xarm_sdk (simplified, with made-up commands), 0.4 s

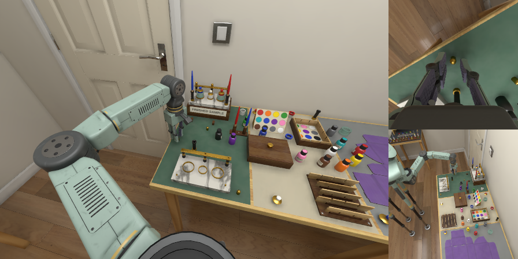R 758 9 37, 0 0 -100, 65 -76 0, 27. Base. Camera 238 -9 546, 73 -8 -68, -11 -99 0
arm.set_servo_cartesian([757.6, 9.3, 37.5, -180.0, -0.1, 40.4])
arm.set_gripper_position(190)
base.move(0.0, 0.0, 0.0)

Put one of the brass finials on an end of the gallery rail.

arm.set_servo_cartesian([757.6, 9.7, 19.9, -180.0, 0.0, 40.5])
